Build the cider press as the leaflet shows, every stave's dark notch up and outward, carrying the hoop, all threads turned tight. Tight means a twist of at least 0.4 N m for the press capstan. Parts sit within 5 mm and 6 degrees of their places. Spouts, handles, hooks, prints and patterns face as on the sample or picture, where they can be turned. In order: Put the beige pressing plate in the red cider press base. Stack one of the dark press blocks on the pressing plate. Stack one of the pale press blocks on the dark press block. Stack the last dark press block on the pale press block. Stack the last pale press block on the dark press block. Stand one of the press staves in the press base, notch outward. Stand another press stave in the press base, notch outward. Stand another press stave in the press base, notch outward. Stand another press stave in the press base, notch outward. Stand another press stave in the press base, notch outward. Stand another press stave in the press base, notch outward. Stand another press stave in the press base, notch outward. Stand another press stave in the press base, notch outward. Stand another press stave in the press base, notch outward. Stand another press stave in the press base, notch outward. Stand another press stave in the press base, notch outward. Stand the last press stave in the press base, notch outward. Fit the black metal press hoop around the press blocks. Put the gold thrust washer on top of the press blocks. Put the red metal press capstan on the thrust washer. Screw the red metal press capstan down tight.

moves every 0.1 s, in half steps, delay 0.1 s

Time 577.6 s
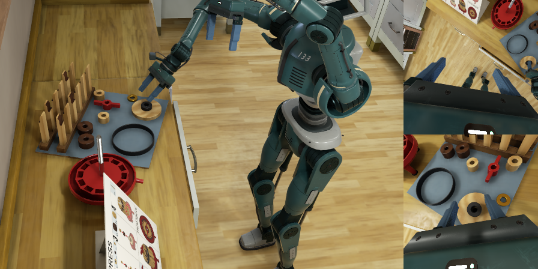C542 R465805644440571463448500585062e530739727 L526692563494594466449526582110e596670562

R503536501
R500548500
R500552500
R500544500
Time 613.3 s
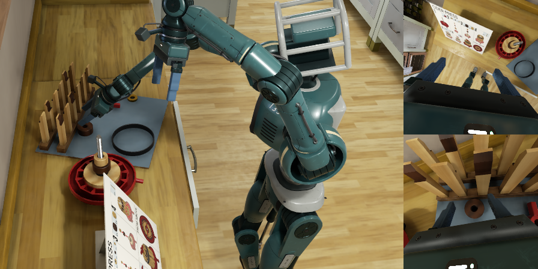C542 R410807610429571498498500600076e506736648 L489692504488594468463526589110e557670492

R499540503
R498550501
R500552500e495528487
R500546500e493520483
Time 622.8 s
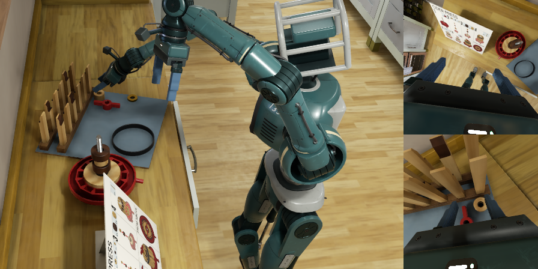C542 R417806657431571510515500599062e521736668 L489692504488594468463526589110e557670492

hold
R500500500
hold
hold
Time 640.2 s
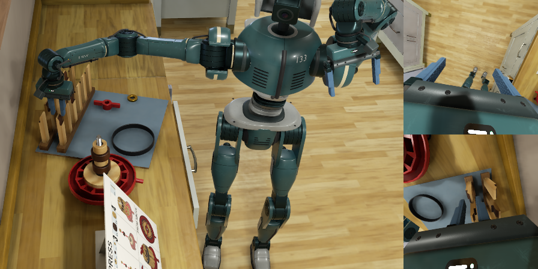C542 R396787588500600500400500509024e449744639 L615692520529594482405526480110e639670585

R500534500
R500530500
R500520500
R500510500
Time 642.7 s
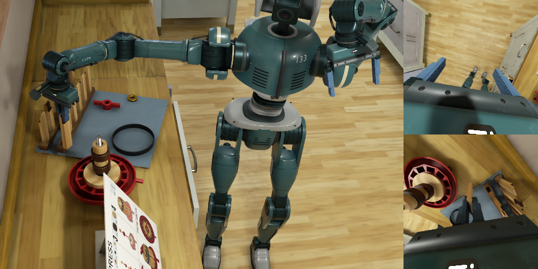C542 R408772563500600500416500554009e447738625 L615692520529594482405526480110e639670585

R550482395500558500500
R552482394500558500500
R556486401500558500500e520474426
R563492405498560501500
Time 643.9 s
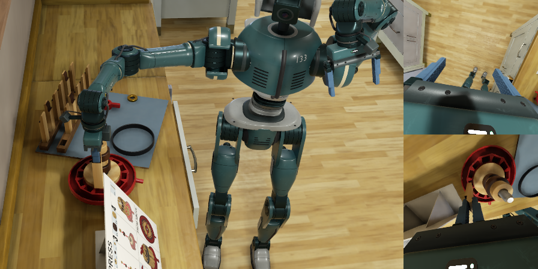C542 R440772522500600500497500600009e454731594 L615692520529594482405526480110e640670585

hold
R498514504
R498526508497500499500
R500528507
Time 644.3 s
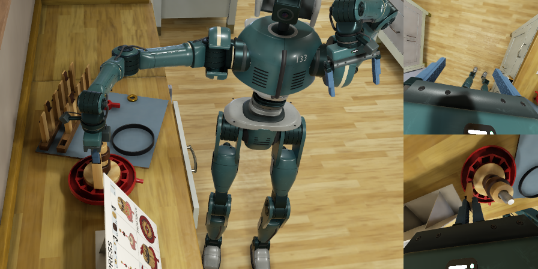C542 R440773522500600500497500600009e453732595 L615692520529594482405526480110e640670585

R499524503
R500526500
R501528497
R500526500
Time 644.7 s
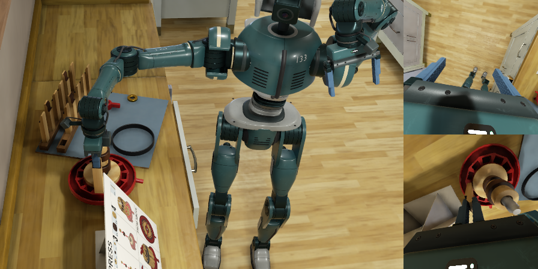C542 R440779523501600499497501600009e452734597 L615692520529594482405526480110e640670585

R500522500
R500514500
hold
hold
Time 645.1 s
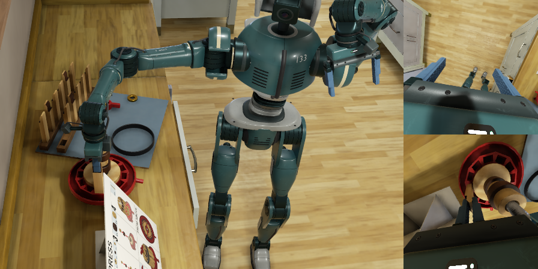C542 R440783523501600499497501600009e452735597 L615692520529594482405526480110e640670585

hold
R500500500500500500515
hold
hold
hold
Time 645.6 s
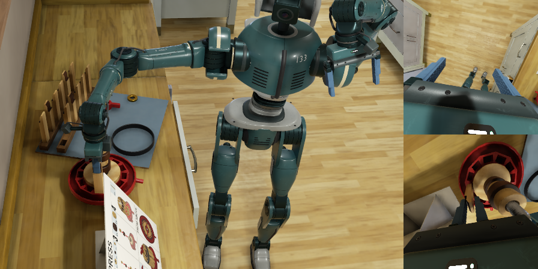C542 R440783523501600499497501600024e452735597 L615692520529594482405526480110e640670585

hold
hold
hold
hold
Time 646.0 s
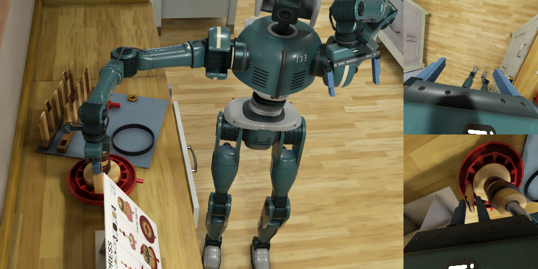C542 R440783523501600499497501600024e452735597 L615692520529594482405526480110e640670585

hold
hold
hold
hold
R500488500
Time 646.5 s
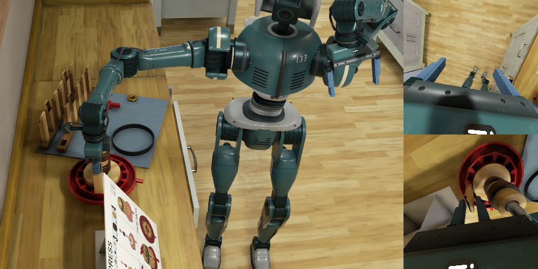C542 R440783523501600499497501600024e452735597 L615692520529594482405526480110e640670585

R500476500
R500458500
R498446501500498500500
R487440510500492500500
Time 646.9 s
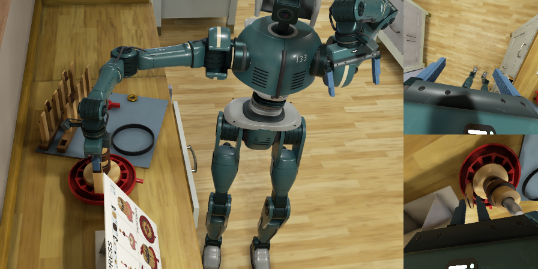C542 R440780523501600499497501600024e452734597 L615692520529594482405526480110e640670585

R471446526500484500500
R449470555501468502500
R433494580501452502500
R432510602501444502500
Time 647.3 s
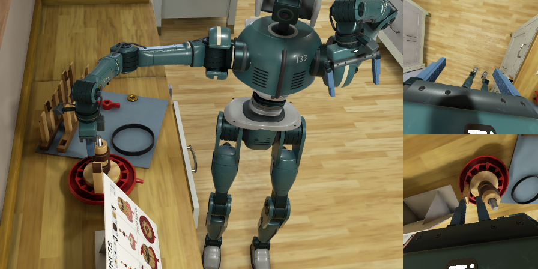C542 R434768529500600499484501599024e452732600 L615692520529594482405526480110e640670585

R442520610500444500500
R448524614500444500500
R451526614503444501500
R452526616503444501500e500532588 Le500502500
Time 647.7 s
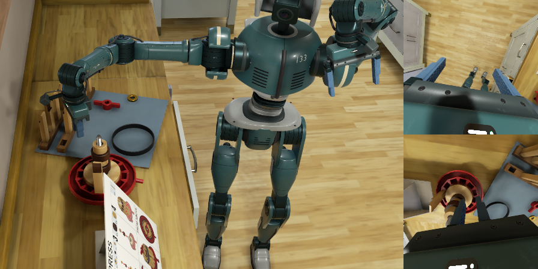C542 R420771551501600499446501584024e448736619 L615692520529594482405526480110e640670585

R452528616501446502500
R452528616500446500500
R452528616503444501500
R452528613503444501500
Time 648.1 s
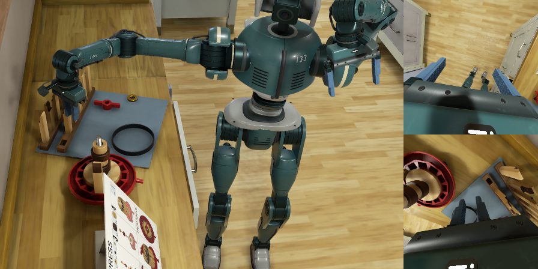C542 R410777576500600499417501555024e449743638 L615692520529594482405526480110e640670585

R457528608500446500500e519498565
R464524590500456500500e518486554
R474518563501468502500
R487510533501482502500
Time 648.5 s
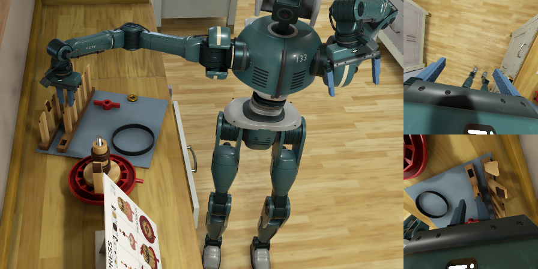C542 R401783599500600499402501521024e453743652 L615692520529594482405526480110e640670585

hold
hold
hold
hold
R501508497
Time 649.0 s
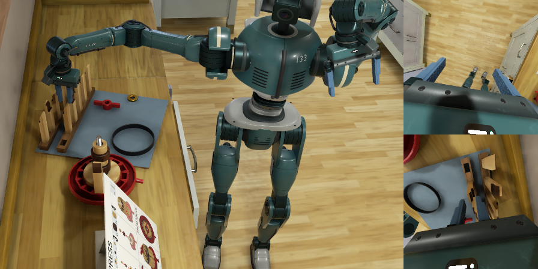C542 R399785603500600499401500513024e454742654 L615692520529594482405526480110e640670585

R500518496
R501528497
R500532500
R500534500
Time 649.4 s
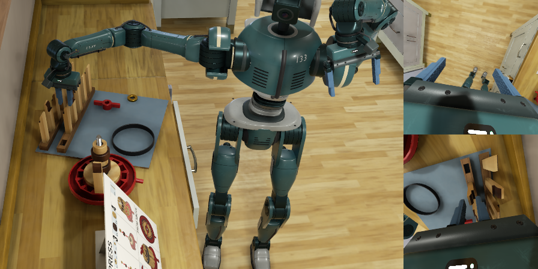C542 R399788603500600500401500513024e454743654 L615692520529594482405526480110e640670585

R500530500
R500520500
R500510500
R500504500
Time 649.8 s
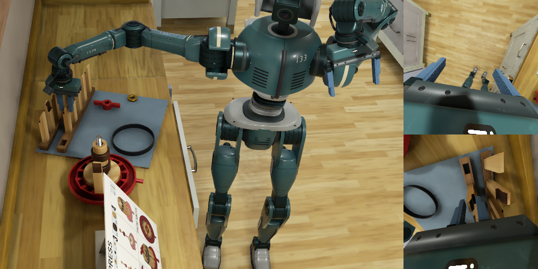C542 R399794603500600500401500513024e454743655 L615692520529594482405526481110e640670585

hold
hold
R500500500500500500476
hold
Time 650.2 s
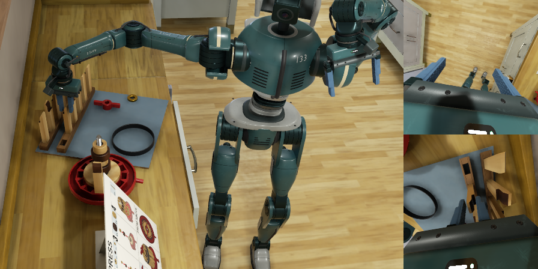C542 R399795603500600500401500513024e454743655 L615692520529594482405526480110e640670585

hold
hold
hold
hold
R500488500
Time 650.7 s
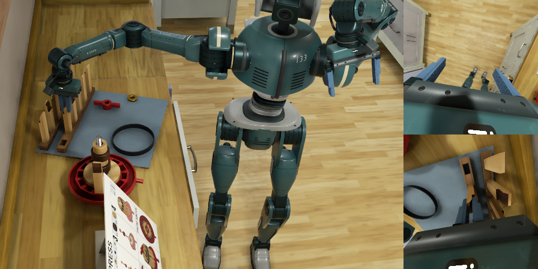C542 R399795603500600500401500513009e454743655 L615692520529594482405526480110e640670585

R500476500
R500460500e497498495
R503446498502498499500e499498494
R514438487500490500500e496490493
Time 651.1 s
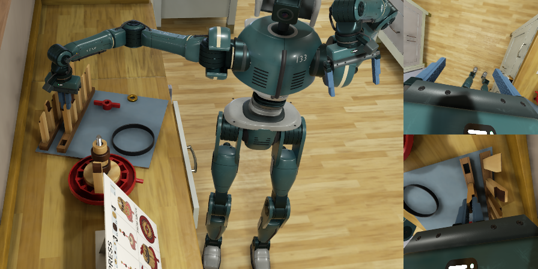C542 R399790603500600500401500513009e454743654 L615692520529594482405526480110e640670585

R530438471500476500500e494472494
R555448447500454500500e496464493 Le496502498
R577462425500434500500e496466489
R587474415502424499500e494476482
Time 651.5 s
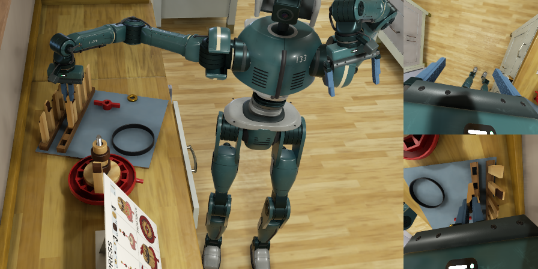C542 R406777597500600500400500494009e453738653 L615692520529594482405526480110e639670585

R590478413502424499500 Le500502500
R589480414499426498500
R589478414499424498500
R589478414500424500500
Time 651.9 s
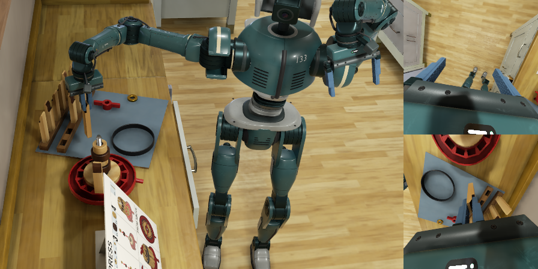C542 R425772578500600500419500442009e451736647 L615693520529594482405526481110e640670585

R590482413500426500500
R589484414499426498500
R585486411499426498500
R571490403500422500500
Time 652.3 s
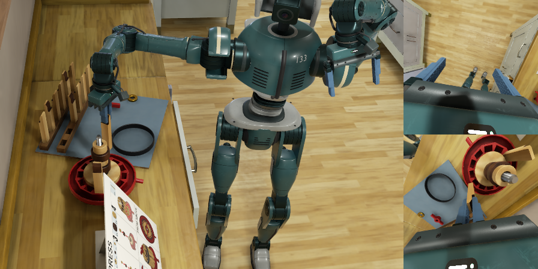C542 R442768562500600500456500410009e448736632 L615692520529594482405526481110e640670585

R549498393500420500500
R514510388500422500500
R482520393500424500500e520500403 Le500500500
R467524415498438501500
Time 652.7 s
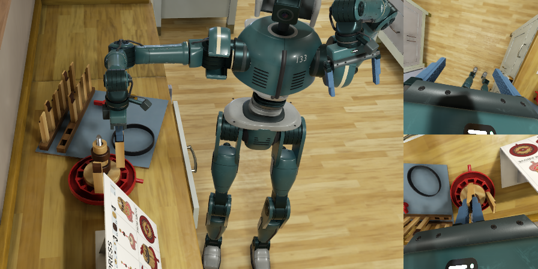C542 R455767538500600500521500402009e449738608 L615692520529594482405526480110e640670585

R467518443498456501500
R478512474498478501500
hold
hold
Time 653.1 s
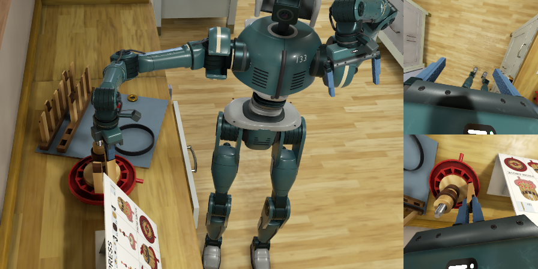C542 R449771524501600500553500415009e453737596 L615692520529594482405526481110e640670585

hold
hold
R498516504
R496528509
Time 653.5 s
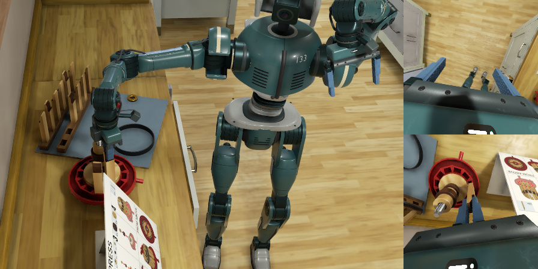C542 R449771524500600499553499415009e452737597 L615692520529594482405526480110e640670585

R497530506
R499524503
R500526500
R500528500
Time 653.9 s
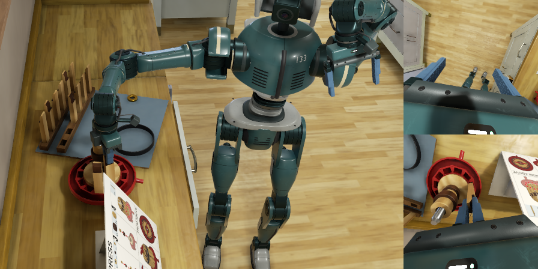C542 R448777525501600500552499415009e452739599 L615692520529594482405526480110e640670585

R498528501
R498522501
R500514500
R500504500501500502500
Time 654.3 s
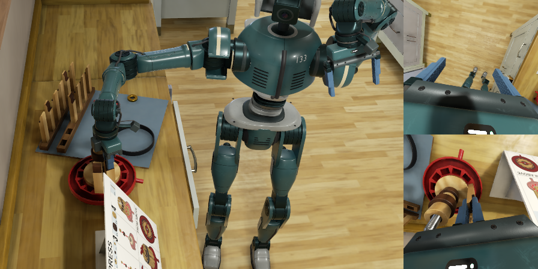C542 R448783525501600499552499415009e451740600 L615692520529594482405526481110e640670585

hold
hold
R498502501500500500515
hold
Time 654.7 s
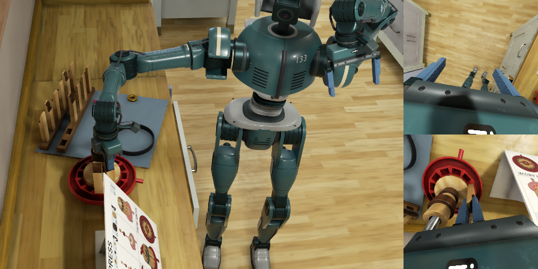C542 R448783525500600500552499415009e451740600 L615692520529594482405526480110e640670585

hold
hold
hold
hold
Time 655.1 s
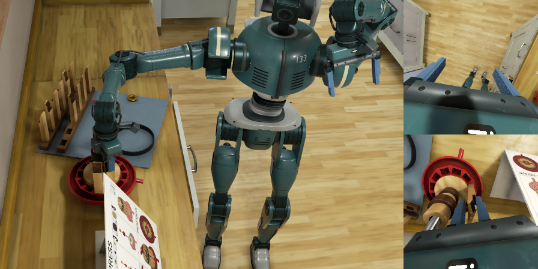C542 R448783526500600500552499415024e451740600 L615692520529594482405526480110e640670585

hold
hold
hold
hold
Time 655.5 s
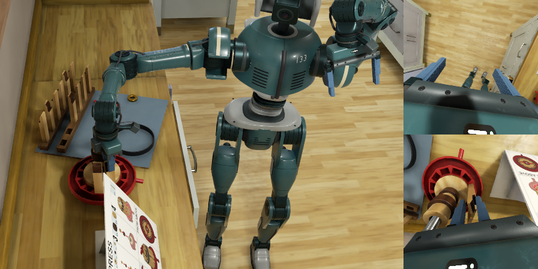C542 R448783526500600500552499415024e451740600 L615692520529594482405526480110e640670585

hold
hold
hold
hold
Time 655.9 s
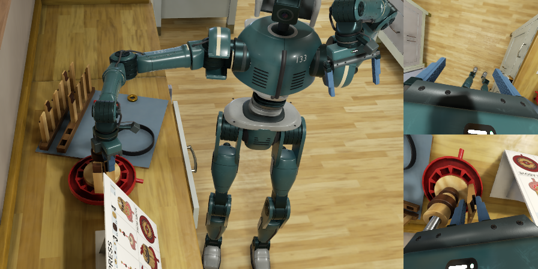C542 R448783526500600499552499415024e451740600 L615692520529594482405526480110e640670585

hold
hold
R500488500
R500474500
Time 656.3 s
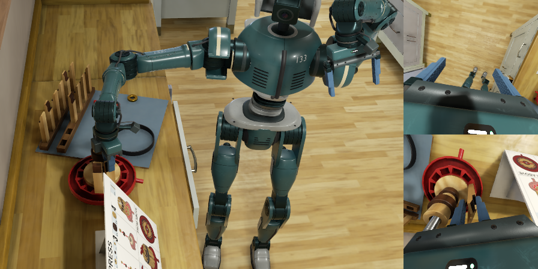C542 R448783526500600499552499415024e451740600 L615692520529594482405526480110e640670585

R502458499
R497448499500502500500
R484442500500508500500
R467446503500520500500
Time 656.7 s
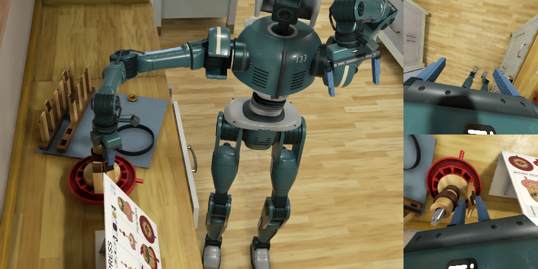C542 R448775525500600499552499415024e452738599 L615692520529594482405526480110e640670585

R437466516500546500500
R410486532500570500500
R403504552500580500500
R409514571500578500500
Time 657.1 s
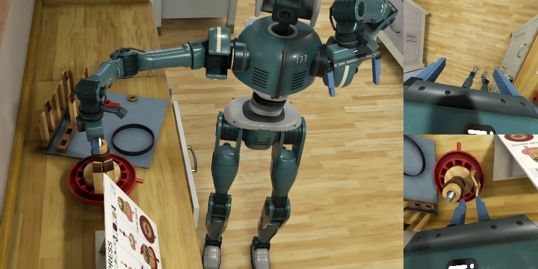C542 R435767529500600499523499403024e452736598 L615692520529594482405526480110e640670585

R418520582500576500500
R424522588500576500500
R427524589500576500500
R427524589500578500500
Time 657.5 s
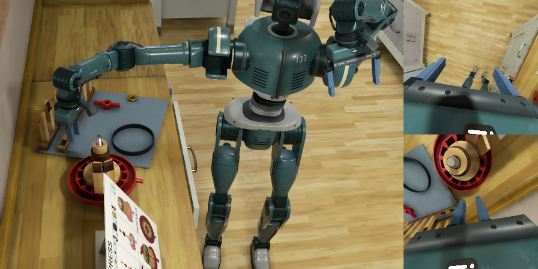C542 R417771545500600499465500406024e449737611 L615692520529594482405526480110e640670585

R428524588500576500500
R428524588501576502500
R427524589503576501500
R429524590502576499500
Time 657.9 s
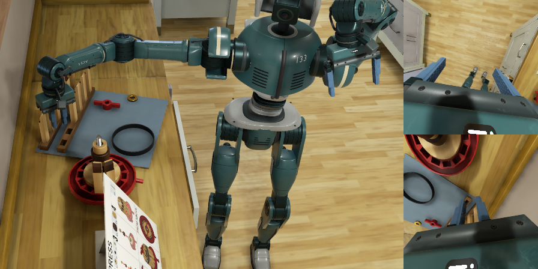C542 R401776564500600499420500440024e447737622 L615692520529594482405526480110e640670585

R430526587500574500500
R434528585500572500500
R447524568501560502500
R464518546501542502500
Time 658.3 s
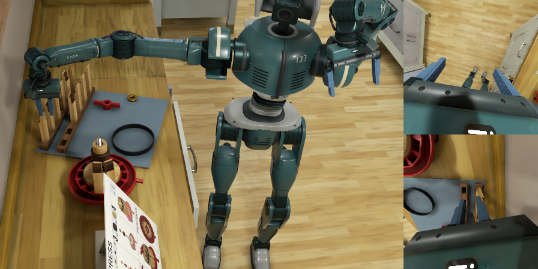C542 R386782583501600500400501492024e447736625 L615692520529594482405526480110e640670585

R483510522501522502500
R494504506
hold
hold
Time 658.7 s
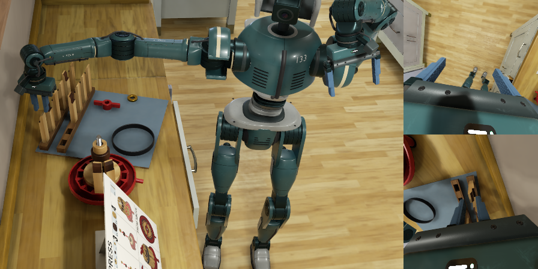C542 R381785589500600500401500513024e447737624 L615692520529594482405526480110e640670585

hold
R497508499500502500500
R497516499
R497526499
R498532501
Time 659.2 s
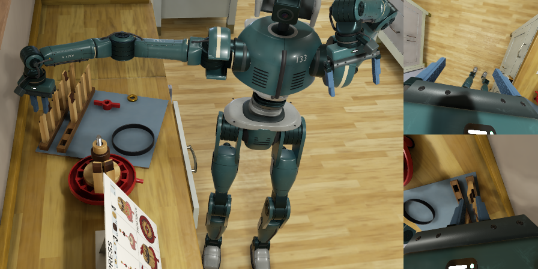C542 R381786589500600500401500514024e447737624 L615692520529594482405526480110e640670585

R500534500
R500530500
R499520498
R500510500
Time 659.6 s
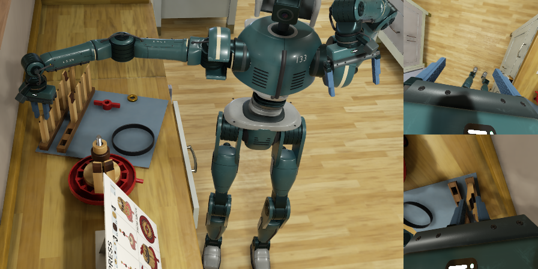C542 R381793589500600500401500514024e447737624 L615692520529594482405526481110e640670585

hold
R500500500
hold
R499500498500500500476
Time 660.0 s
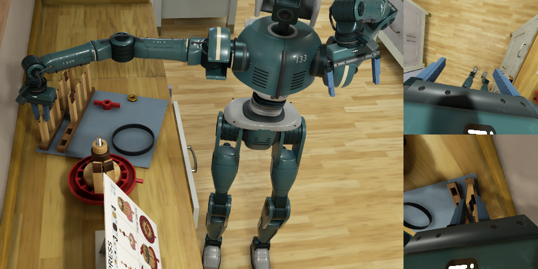C542 R381795589500600500401500514024e447738624 L615692520529594482405526480110e640670585

R500500500
hold
hold
hold
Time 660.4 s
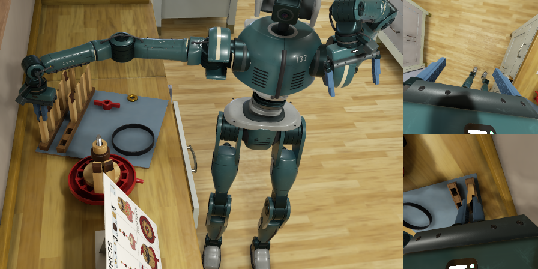C542 R381795589500600500401500514010e447738624 L615692520529594482405526480110e640670585

hold
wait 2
R500488500
R500476500
R500460500
